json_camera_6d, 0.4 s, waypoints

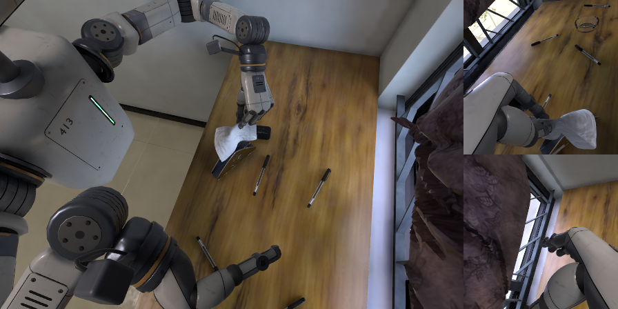R 46 178 290, 94 4 33, -3 100 -5, 96, tips 15 -12 123, 21 106 124, 4 106 125, -13 107 122, -28 104 102. L 25 -84 652, -28 55 79, -43 -80 41, 0, tips 14 -38 125, 17 -52 126, 6 -45 63, -10 -43 56, -22 -42 51. Camera 730, -6 -43 -90
{"right": {"position": [0.046, 0.178, 0.290], "rotation": [0.331, -0.038, -0.943, -0.026, 0.998, -0.049], "gripper": 0.096, "thumb": [0.015, -0.012, 0.123], "index": [0.021, 0.106, 0.124], "middle": [0.004, 0.106, 0.125], "ring": [-0.013, 0.107, 0.122], "little": [-0.028, 0.104, 0.102]}, "left": {"position": [0.025, -0.084, 0.652], "rotation": [-0.860, 0.223, -0.458, -0.429, -0.802, 0.415], "gripper": 0.000, "thumb": [0.014, -0.038, 0.125], "index": [0.017, -0.052, 0.126], "middle": [0.006, -0.045, 0.063], "ring": [-0.010, -0.043, 0.056], "little": [-0.022, -0.042, 0.051]}}

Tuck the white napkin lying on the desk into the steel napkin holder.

{"right": {"position": [0.046, 0.178, 0.290], "rotation": [0.331, -0.038, -0.943, -0.026, 0.998, -0.049], "gripper": 0.096, "thumb": [0.015, -0.012, 0.123], "index": [0.021, 0.106, 0.124], "middle": [0.004, 0.106, 0.125], "ring": [-0.013, 0.107, 0.122], "little": [-0.028, 0.104, 0.102]}, "left": {"position": [0.027, -0.072, 0.678], "rotation": [-0.839, 0.267, -0.473, -0.476, -0.782, 0.402], "gripper": 0.000, "thumb": [0.016, -0.055, 0.119], "index": [0.019, -0.036, 0.119], "middle": [0.006, -0.045, 0.063], "ring": [-0.010, -0.043, 0.056], "little": [-0.021, -0.041, 0.051]}}
